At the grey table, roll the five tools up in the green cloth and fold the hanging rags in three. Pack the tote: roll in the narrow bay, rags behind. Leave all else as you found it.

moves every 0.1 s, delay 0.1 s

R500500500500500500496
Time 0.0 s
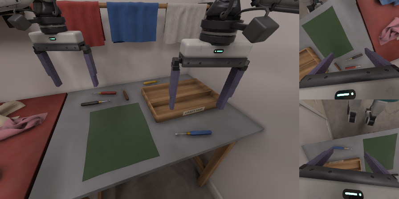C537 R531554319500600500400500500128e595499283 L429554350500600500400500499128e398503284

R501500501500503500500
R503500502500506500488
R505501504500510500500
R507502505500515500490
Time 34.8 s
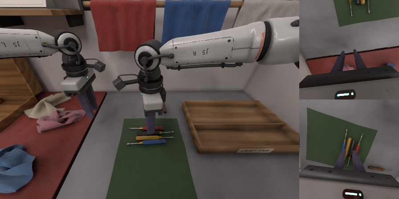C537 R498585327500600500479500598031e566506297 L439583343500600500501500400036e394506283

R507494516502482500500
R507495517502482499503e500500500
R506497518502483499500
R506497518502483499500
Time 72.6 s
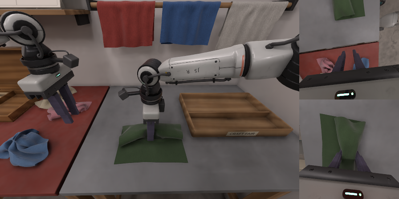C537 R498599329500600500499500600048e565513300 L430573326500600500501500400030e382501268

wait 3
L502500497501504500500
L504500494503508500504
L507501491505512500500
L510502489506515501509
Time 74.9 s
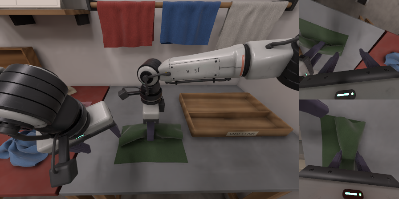C537 R498599329500600500499500600048e565513300 L464581307499591541410517461085e395492273

L528508493505515507500
L531509494505515507505
L534511496505514507500
L537513497505513507500
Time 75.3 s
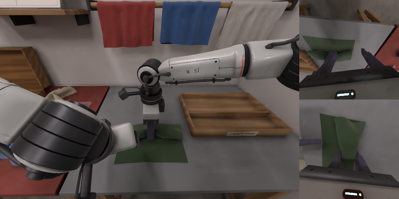C537 R498599329500600500499500600048e565513300 L475585305499588548402510481099e408489279

L540514499504511506500e556500515
L540514501502509505500e552504512
L535514503501507503500e542508510
L528516504501505502500
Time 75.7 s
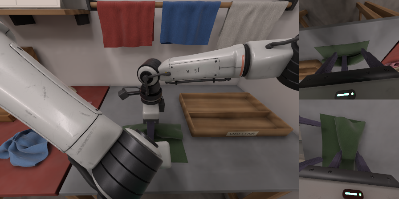C537 R498599329500600500499500600048e565513300 L493591305499585552400501496099e433489287

L516516507
L505514508
L499508505
hold
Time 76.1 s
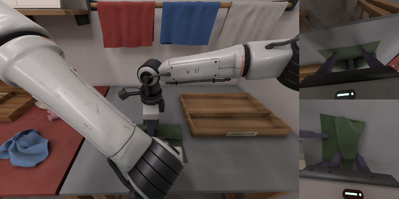C537 R498599329500600500499500600048e565513300 L499598307499585553400500499099e443494290

L500500500
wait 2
L500501500
L500502500
L500503500
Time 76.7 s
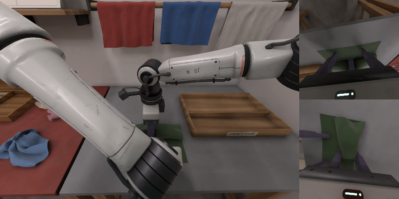C537 R498599329500600500499500600048e565513300 L499598308500585553400500499099e443495291

hold
L500502500
L500503500
hold
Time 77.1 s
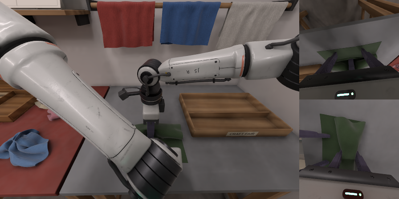C537 R498599329500600500499500600048e565513300 L499599308500585553400500499099e443495291

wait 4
R500500501499500500503
R500499502499500500504
R500499503
R500500504
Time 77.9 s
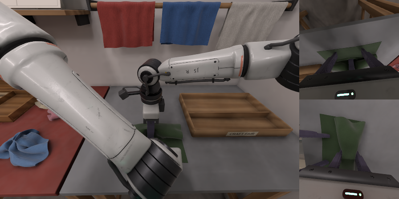C537 R498599330500600500499500600051e565514300 L499599308500584553400500499099e443495291

R500500505
R500500505
R500500505
R500500505
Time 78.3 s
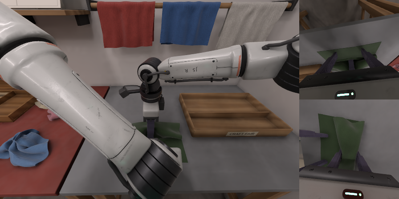C537 R498599332500600499499501600052e564514300 L499599308500584553400500499099e443495291

R500500505
R500500505
R500500505
R500500505
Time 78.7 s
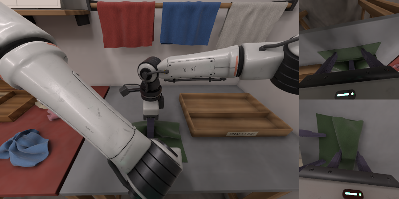C537 R498599333500600499499501600052e563515300 L499599308500584554400500499099e443495291

R500501505
R500501505
R500500505
R500500505
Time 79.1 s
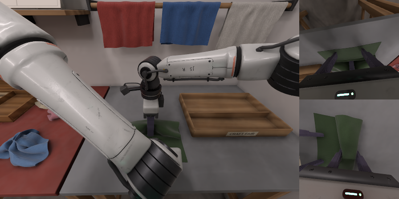C537 R498599335500600499499501600052e563515301 L499599308500584554400500499099e443495291

R500500504
R500500504
R500500503
R500500502
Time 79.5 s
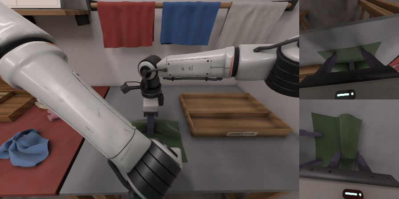C537 R498599337500600500499500600052e562516301 L499599308500584553400500499099e443495291

hold
hold
hold
hold
hold
